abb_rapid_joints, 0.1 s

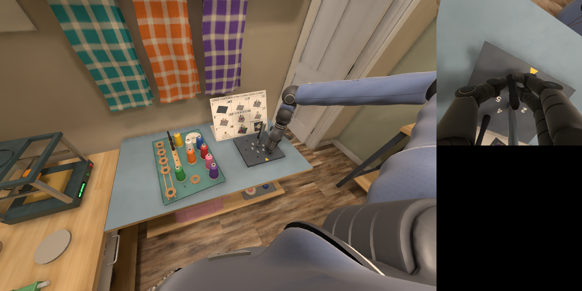R joints 107 71 -127 110 -69 -2 13, 613 -550 71, -1 0 -100, -40 92 0, 6, tips 0 -15 176, 15 15 177, -15 12 177. Torso joints 778. Base. Camera 131 -34 763, 65 -21 -73, -31 -95 0
MoveAbsJ [106.8,70.9,-127.2,109.9,-68.8,-2.1,13.2], vmax, fine, tool0;
g_MoveTo 5.9;
Set_thumb [0.0,-14.9,175.6];
Set_index [15.2,15.4,177.5];
Set_middle [-15.2,11.6,177.2];
Set_torso [777.9];
Set_base [0.0,0.0,0.0];

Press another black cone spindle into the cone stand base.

MoveAbsJ [103.3,71.4,-124.2,109.5,-68.6,-3.4,12.6], vmax, fine, tool0;
g_MoveTo 0.0;
Set_thumb [0.0,-2.4,170.2];
Set_index [15.2,3.3,172.5];
Set_middle [-15.2,4.5,174.2];
Set_base [0.1,0.0,0.0];
